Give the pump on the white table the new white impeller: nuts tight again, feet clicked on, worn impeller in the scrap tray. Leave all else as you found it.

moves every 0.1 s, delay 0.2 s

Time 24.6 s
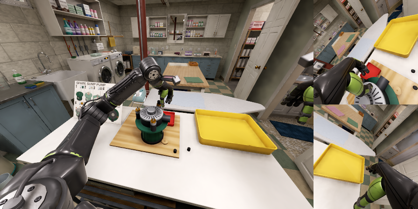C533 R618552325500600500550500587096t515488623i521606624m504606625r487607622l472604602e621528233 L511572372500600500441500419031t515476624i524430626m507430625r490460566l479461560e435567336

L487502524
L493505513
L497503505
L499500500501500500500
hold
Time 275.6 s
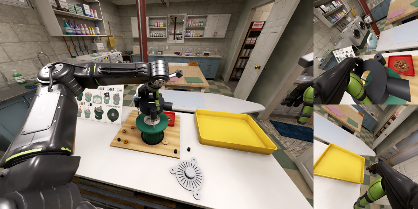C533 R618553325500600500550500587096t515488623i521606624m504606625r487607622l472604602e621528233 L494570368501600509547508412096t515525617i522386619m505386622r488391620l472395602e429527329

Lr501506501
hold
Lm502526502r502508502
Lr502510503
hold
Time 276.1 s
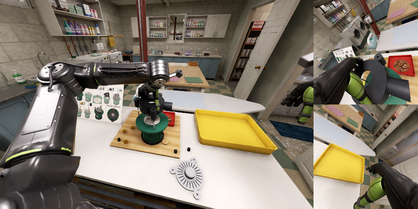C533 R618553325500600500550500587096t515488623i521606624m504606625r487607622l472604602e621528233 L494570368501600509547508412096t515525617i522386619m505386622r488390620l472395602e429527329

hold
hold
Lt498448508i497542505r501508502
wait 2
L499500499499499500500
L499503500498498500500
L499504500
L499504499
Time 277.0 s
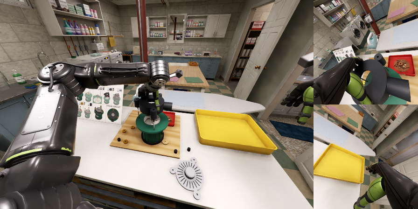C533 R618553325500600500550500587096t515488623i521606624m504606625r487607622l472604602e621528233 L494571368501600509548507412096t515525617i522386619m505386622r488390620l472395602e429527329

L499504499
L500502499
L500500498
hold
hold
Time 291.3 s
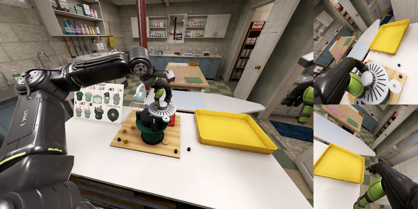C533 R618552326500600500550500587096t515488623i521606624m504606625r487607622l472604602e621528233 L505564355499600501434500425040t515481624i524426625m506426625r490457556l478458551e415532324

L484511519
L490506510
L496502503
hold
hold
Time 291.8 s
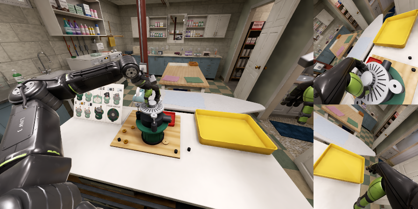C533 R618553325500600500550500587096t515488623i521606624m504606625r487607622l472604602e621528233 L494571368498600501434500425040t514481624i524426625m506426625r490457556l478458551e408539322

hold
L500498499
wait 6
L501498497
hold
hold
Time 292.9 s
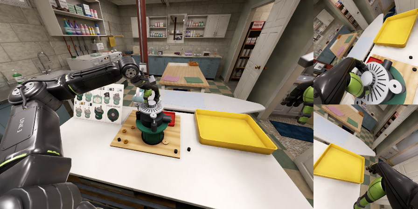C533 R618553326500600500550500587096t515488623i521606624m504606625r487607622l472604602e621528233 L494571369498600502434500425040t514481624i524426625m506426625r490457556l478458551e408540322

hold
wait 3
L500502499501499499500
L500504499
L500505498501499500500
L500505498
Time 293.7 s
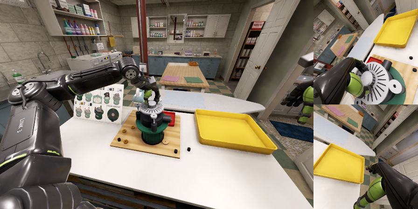C533 R618553326500600500550500587096t515488623i521606624m504606625r487607622l472604602e621528233 L494572368499600502434501425040t514481624i524426625m506426625r490457556l478458551e408540322

L500505499
L500503499
L500501499
hold
hold
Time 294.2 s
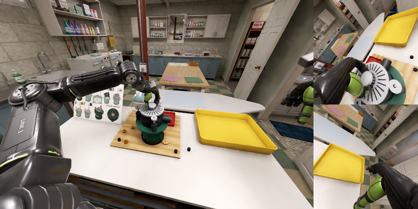C533 R618553326500600500550500587096t515488623i521606624m504606625r487607622l472604602e621528233 L494575368499600503435501424040t514481624i524426625m506426625r490457556l478458551e408541322

hold
L500502498
L500506498
L500510499t503472492m500515495
L500512499
L500510498
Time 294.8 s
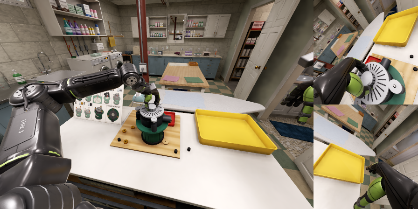C533 R618552326500600500550500587096t515488623i521606624m504606625r487607622l472604602e621528233 L494578368499600503435501424040t514481624i524426625m506426625r490457556l478458551e407542322

L500507498
L500505499
L500504499
Le501497500
hold
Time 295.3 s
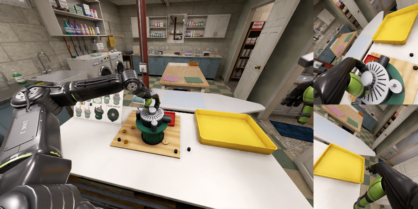C533 R618553326500600500550500587096t515488623i521606624m504606625r487607622l472604602e621528233 L494583369499600503435501424040t515481624i524426625m507426625r490457556l478458551e407544322

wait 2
Lt501485497i499507499m500508498
Lt499500500i500501500m500501500
Lt500502500i500498500m500498500
Lt500504500i500496500m500496500
Lt500509500i500490500m500490500r500501502l500501501
Li500491500r500504503l500500503
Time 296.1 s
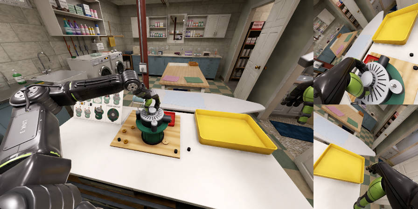C533 R618552326500600500550500587096t515488623i521606624m504606625r487607622l472604602e621528233 L494583369498600503435501424044t515483624i524424625m506424625r490457556l478458551e407543322

Lt500505500i500496500m500495500r500501505l500501503
Lt500501500r500501503l501502506
Lm500501500r500499505
Lt500499500r500501505l500500503
Ll500500502
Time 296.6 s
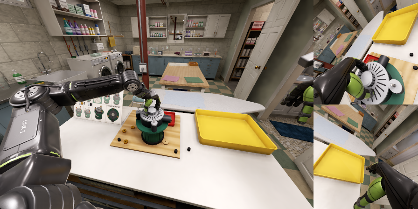C533 R618552326500600500550500587096t515488623i521606624m504606625r487607622l472604602e621528233 L494583369499600503435501424060t515491624i524416625m506415626r490459561l478461556e407543322

Lr500500502
L500496499r500500501
L500491499r500500501
L499482499
L497472500
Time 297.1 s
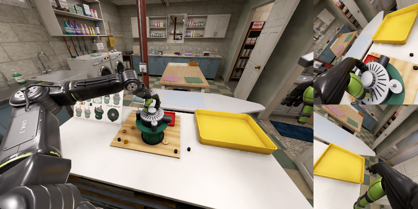C533 R618552326500600500550500587096t515488623i521606624m504606625r487607622l472604602e621528233 L494582369499600503435501424059t515490624i524416625m506416626r490460566l478461559e407543322

L487471505t500489500i500511500m500511500
L471479513t501493500i500504500m500504499r500500499l501500500
L461492519t500497500i500503500m500504500r499500500
L458506520t500497500i500504500m500504500r500500501
L460519519500499500500r500500501
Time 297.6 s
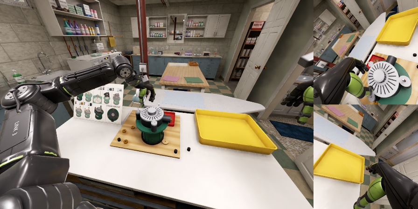C533 R618553326500600500550500587096t515488623i521606624m504606625r487607622l472604602e621528233 L485571373499600503435501424046t515483624i524422625m506422625r490460566l479461559e404541320

L465528517500497500500t500496500
L470534514499496500500t501493499i499504499m500504499r500500499
L475539511499495499500t501482496i499509498m500509497r500500497l500500498e489508489
L479542509500494499500t500500501i500499500m500499500r500500499l500500501e492507492
L483544507500494500500t499505501i501497501m500497501r500500501l500500501
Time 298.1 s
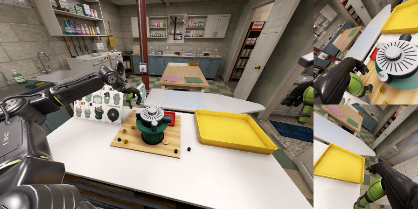C533 R618552326500600500550500587096t515488623i521606624m504606625r487607622l472604602e621528233 L466585383499600501438501421034t515477624i523429625m506429625r490460566l479461559e396549313

L487547505500495500500
L491547503500494500500
L494545501500494500500
L497539500500496499500
L498530499500497499500
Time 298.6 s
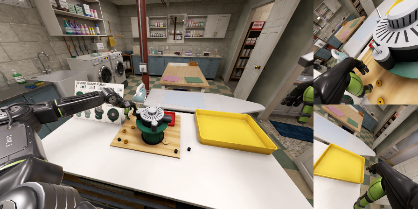C533 R618552326500600500550500587096t515488623i521606624m504606625r487607622l472604602e621528233 L459611387499600500448500415036t515479624i524428625m506428625r490460566l479461560e393554311

L499519499500497500500
L500509499
L501502499
hold
hold
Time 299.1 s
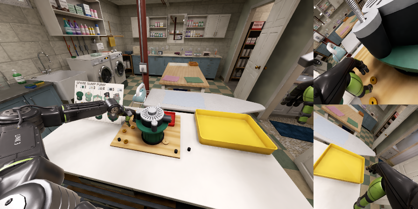C533 R618552326500600500550500587096t515488623i521606624m504606625r487607622l472604602e621528233 L458623388500600500452500412036t515479624i524428625m506428625r490460566l479461560e394556312

hold
L501500497500502500500
L502503496500505500500
L502510496500506500500
L502515497500505500500t500493500i500506500m500506500
L501515498t500487500i500512500m500512500
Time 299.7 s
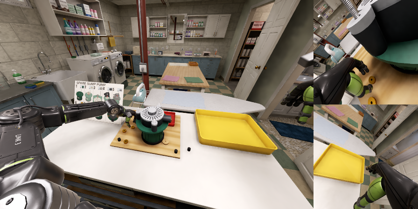C533 R618552326500600500550500587096t515488623i521606624m504606625r487607622l472604602e621528233 L458625387500600500448500415036t515479624i524428625m506428625r490460566l479461560e394556312

L501511498i500512500m500512500
L500505498t501497499i499502499m500501499
Lt501493497i499501498m500502498r500500498l500500498
Lt501491497i499501499r500500497
L500500499t501490498i499504500m499506499r500500497l501500497
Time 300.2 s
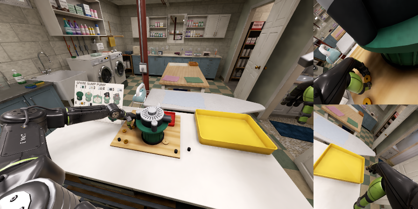C533 R618552326500600500550500587096t515488623i521606624m504606625r487607622l472604602e621528233 L459631386500600500445500417019t515471624i524437625m507435625r490460566l479461560e396558314

Lt501490498i499505499m499507498r500500497
L500498499t500489497i499505499r500500497l501499498
L500494499t500487496i500505498r500500497l500500498
L500488499t501486496i500506498m500507497r500500497l500500498
L500484499m500508497l500499498
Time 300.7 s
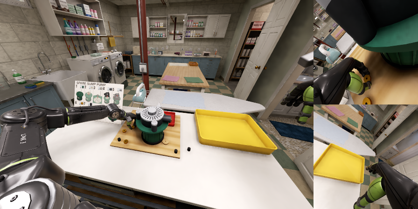C533 R618552326500600500550500587096t515488623i521606624m504606625r487607622l472604602e621528233 L459631386500600500445500417017t515469624i523438625m506436625r490460561l479460556e396558314

L501485499r500499498l501499498
L501491498t500486496r500499498l500499498
L501496499
hold
Li499505499r500499499l500499499
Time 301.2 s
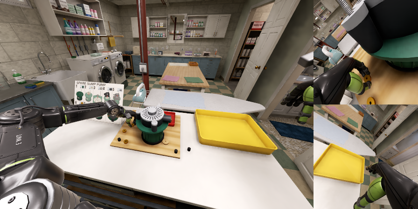C533 R618552326500600500550500587096t515488623i521606624m504606625r487607622l472604602e621528233 L459626386500600500445500417017t515469624i524438625m506436625r490459558l479459553e394557312

L500497498
L500492498
L501486499r499499499l500500499
L502475499
L502463499
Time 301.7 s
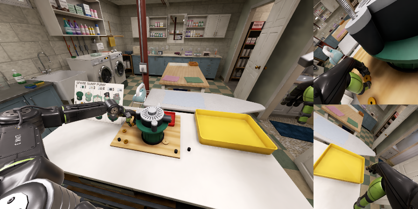C533 R618552326500600500550500587096t515488623i521606624m504606625r487607622l472604602e621528233 L459624386500600500445500417017t514469624i524439625m506436625r490458557l478458552e394557312

L504454499e500490498
L507450499500499500500
L510450499500493500500m500509497r500499500
L512455498500484500500m500508497
L513461498500474501500
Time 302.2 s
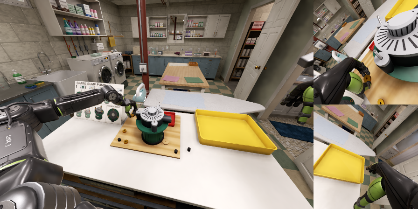C533 R618553326500600500550500587096t515488623i521606624m504606625r487607622l472604602e621528233 L461602386500600500447500415017t514469624i524439625m506436625r490458556l478458551e394554311

L514466499500467501500t501484495i498506498m500510496
L517469500501463500500t501481494i498507498m500511496e526478521
L520471499501463500500i498508497m499511495
L522473499500463501500i499508497
L525477499500463501500m499512495
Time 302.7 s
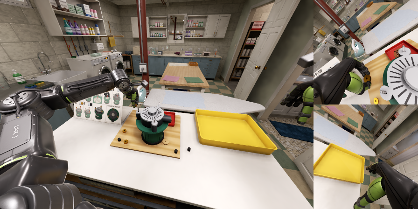C533 R618553326500600500550500587096t515488623i521606624m504606625r487607622l472604602e621528233 L468585386501600500493500400016t514468624i523438625m507436625r490457556l478458551e401546318

L528480499500462501500
L529484499500463501500e559478520
L531489499500463501500e563476514
L532491499501463501500e567473507
L532493499501463500500e571474500
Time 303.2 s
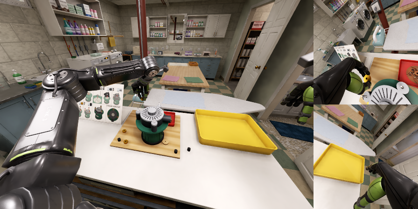C533 R618553326500600500550500587096t515488623i521606624m504606625r487607622l472604602e621528233 L481573386501600500560500420016t514469624i524439625m506436625r490457556l478458551e427533330

L532495499501463500500e572485496
L529496499501467500500e567501497
L524499499501472500500e561508495
L516501500501480500500e548506491
L509499500501488499500e533504492
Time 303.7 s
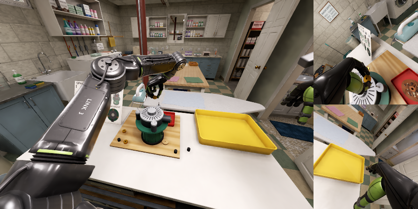C533 R618553325500600500550500587096t515488623i521606624m504606625r487607622l472604602e620528233 L500571386500600500598500481016t514469624i524439625m506436625r490457556l478458551e463524331

L503498499501495499500e517503496
Lt501484494i499505498m500510496
Lt500487496i499504499m500508497
hold
hold
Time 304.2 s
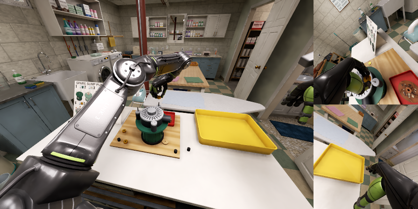C533 R618552325500600500550500587096t515488623i521606624m504606625r487607622l472604602e620528233 L505572386500600501600500497016t514469624i524439625m506436625r490457556l478458551e477525328

hold
L497500499
hold
L497499498
hold
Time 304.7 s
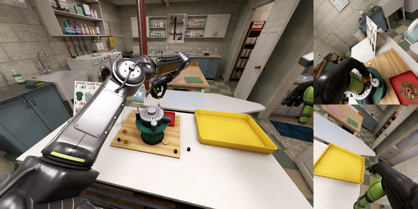C533 R618553325500600500550500587096t515488623i521606624m504606625r487607622l472604602e620528233 L504572386500600501600500497017t514469624i523438625m506436625r490457556l478458551e477525328

hold
L499499499
hold
hold
hold
hold
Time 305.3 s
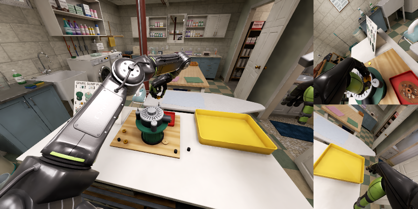C533 R618552325500600500550500587096t515488623i521606624m504606625r487607622l472604602e621528233 L504572386500600501600500496017t514469624i523438625m506436625r490457556l478458551e477525328

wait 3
L499503499
L499507498
L500510498499499500500
L500511498
L500509498
L499506499
L498505499
